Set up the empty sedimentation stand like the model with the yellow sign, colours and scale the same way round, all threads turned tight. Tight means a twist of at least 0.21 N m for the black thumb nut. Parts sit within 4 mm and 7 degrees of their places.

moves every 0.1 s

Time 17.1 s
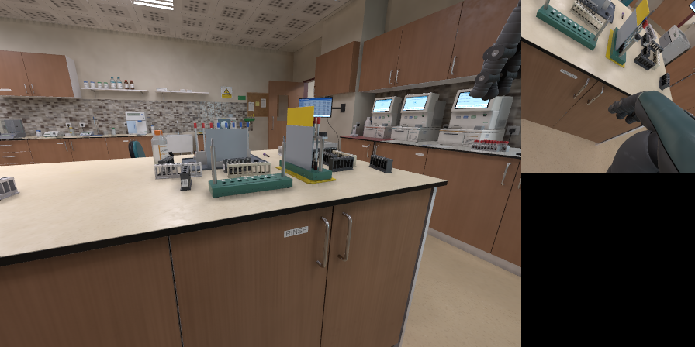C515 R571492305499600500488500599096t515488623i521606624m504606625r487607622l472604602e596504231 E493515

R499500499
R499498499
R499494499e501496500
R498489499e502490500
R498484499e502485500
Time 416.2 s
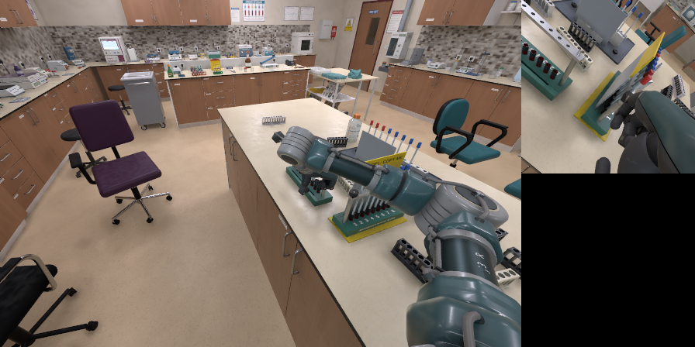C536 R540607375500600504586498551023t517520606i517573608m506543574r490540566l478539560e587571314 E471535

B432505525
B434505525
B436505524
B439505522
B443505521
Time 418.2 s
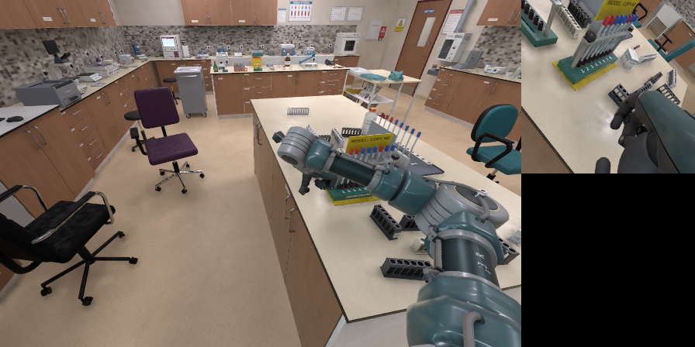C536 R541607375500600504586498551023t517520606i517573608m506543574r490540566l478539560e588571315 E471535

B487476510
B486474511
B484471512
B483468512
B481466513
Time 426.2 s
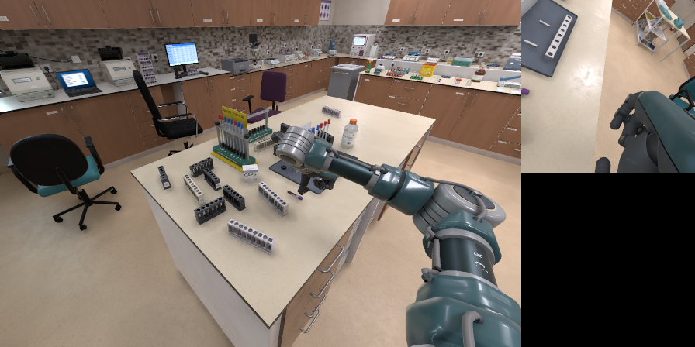C536 R540607375500600504586498551023t517520606i517573608m506543574r490540566l478539560e586571315 E471535

B488493504
B494496502
hold
B500498501
B500496502
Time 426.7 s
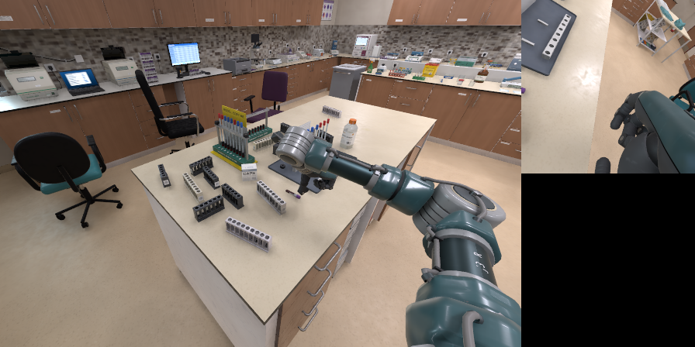C536 R540607375500600504586498551023t517520606i517573608m506543574r490540566l478539560e587571315 E471535

B499493503
B499490503
B498487504
B498484506
B499482507
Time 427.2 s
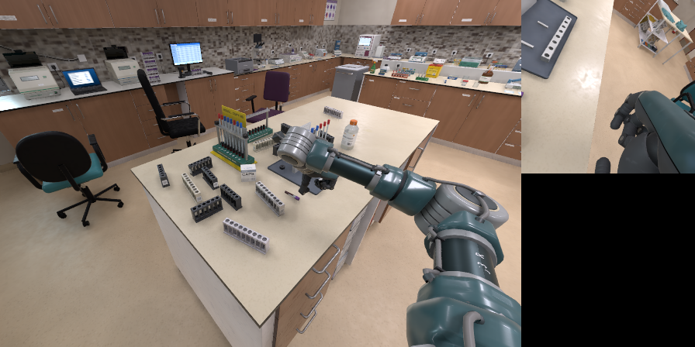C536 R540607375500600504586498551023t517520606i517573608m506543574r490540566l478539560e587571315 E471535

B499480507
B499478508
B498475509
B498473510
B498471511
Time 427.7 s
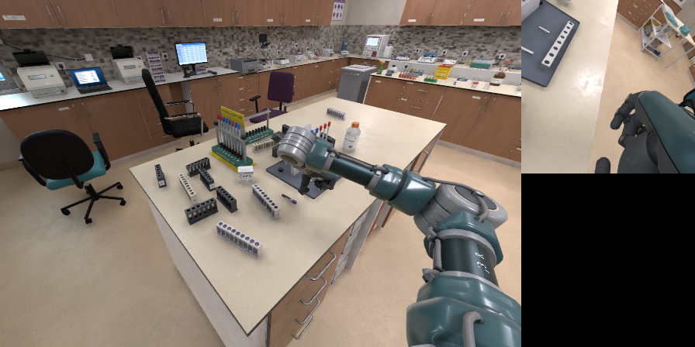C536 R540607375500600504586498551023t517520606i517573608m506543574r490540566l478539560e587571315 E471535

B498469512
B497467512
B497465513
B497462514
B498460514
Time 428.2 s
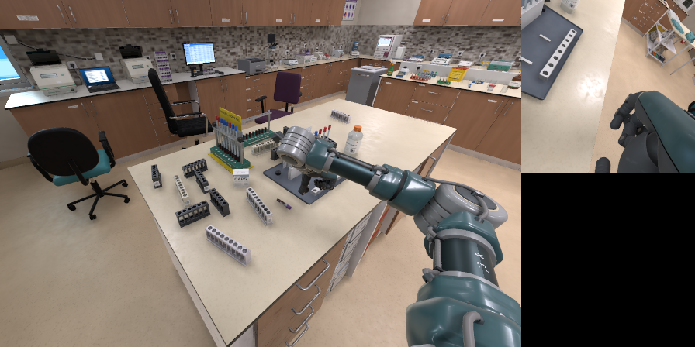C536 R540607375500600504586498551023t517520606i517573608m506543574r490540566l478539560e589571316 E471535

B497459515
B497458515
B497457516
B497455516
B497454517
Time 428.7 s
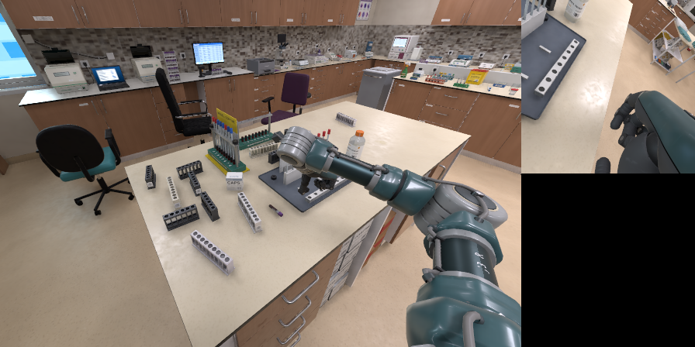C536 R540607375500600504586498551023t517520606i517573608m506543574r490540566l478539560e587571315 E471535

B497452518
B497451518
B497451518
B497451518
B497450518
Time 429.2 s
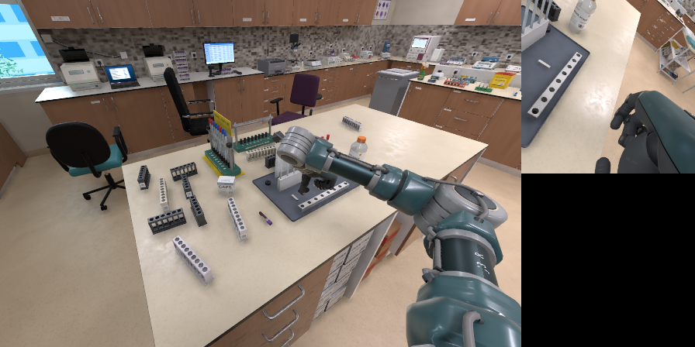C536 R540607375500600504586498551023t517520606i517573608m506543574r490540566l478539560e587571315 E471535

B496449519
B496448519
B497448519
B497448518
B497449519
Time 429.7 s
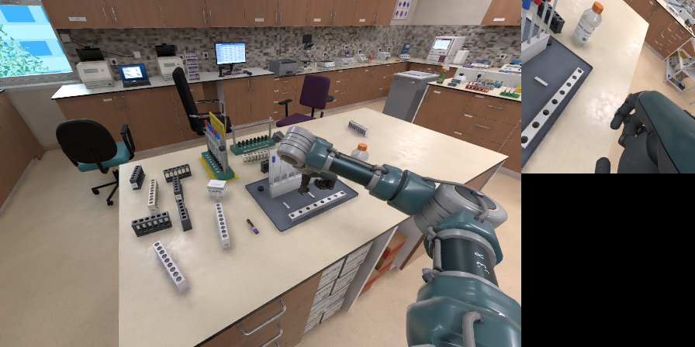C536 R540607375500600504586498551023t517520606i517573608m506543574r490540566l478539560e587571315 E471535

B497449519
B497450519
B497450518
B496451518
B496451518
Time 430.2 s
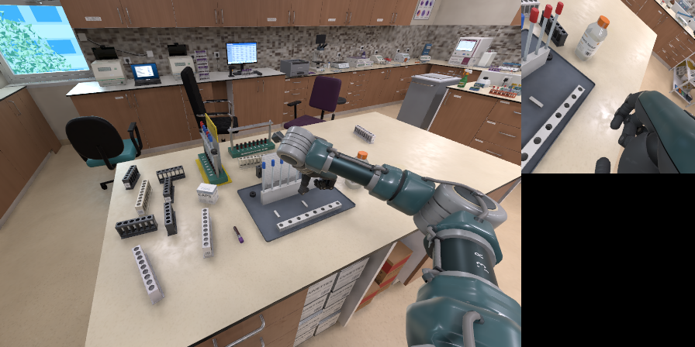C536 R540607375500600504586498551023t517520606i517573608m506543574r490540566l478539560e587571315 E471535

B497452518
B497453517
B497454516
B497456516
B497457516
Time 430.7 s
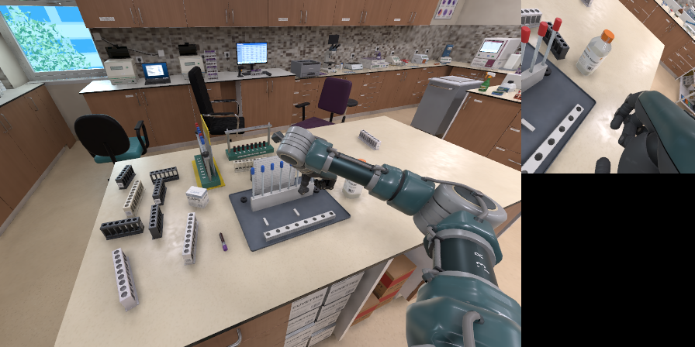C536 R540607375500600504586498551023t517520606i517573608m506543574r490540566l478539560e587571315 E471535

B497459515
B497460514
B498462514
B498464514
B498466513
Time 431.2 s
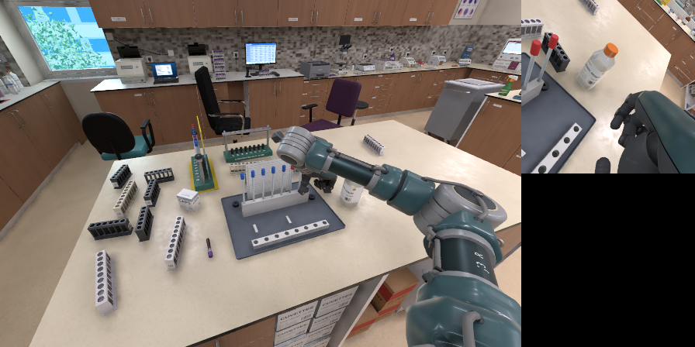C536 R540607375500600504586498551023t517520606i517573608m506543574r490540566l478539560e587571315 E471535

B497468512
B498470511
B498472510
B498474509
B498476508
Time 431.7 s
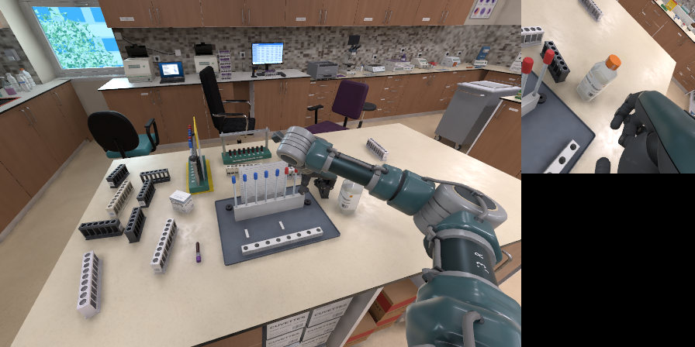C536 R540607375500600504586498551023t517520606i517573608m506543574r490540566l478539560e587571315 E471535

B498479508
B499482507
B499484506
B499487505
B499489504
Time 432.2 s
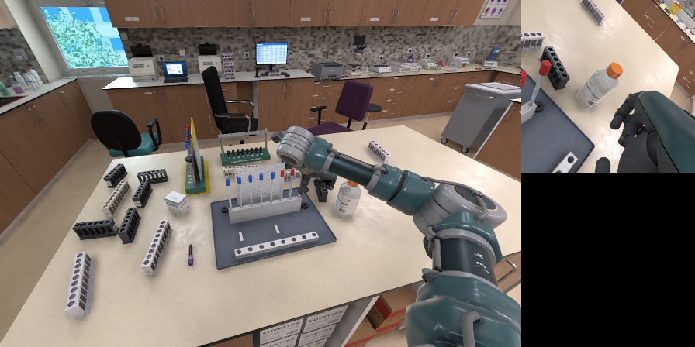C536 R540607375500600504586498551023t517520606i517573608m506543574r490540566l478539560e587571315 E471535

B499492503
B500494502
hold
hold
hold
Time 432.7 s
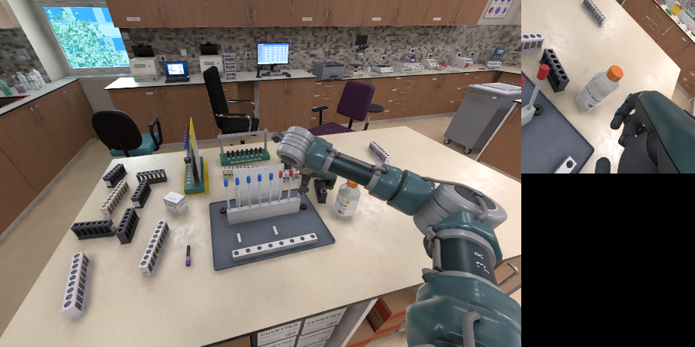C536 R540607375500600504586498551023t517520606i517573608m506543574r490540566l478539560e587571315 E471535

hold
hold
hold
hold
hold
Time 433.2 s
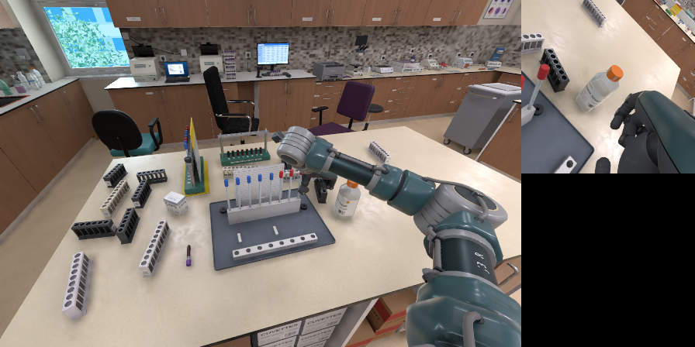C536 R540607375500600504586498551023t517520606i517573608m506543574r490540566l478539560e587571315 E471535

hold
Rt500500501i500501502m500500501
Rt501495508i500508510m499501511
Rt501485516i501520516m499514534
Rt500474516i505527514m499544548
Rt499474509i505523506m501558538
Rt500481501i503509501m501544517
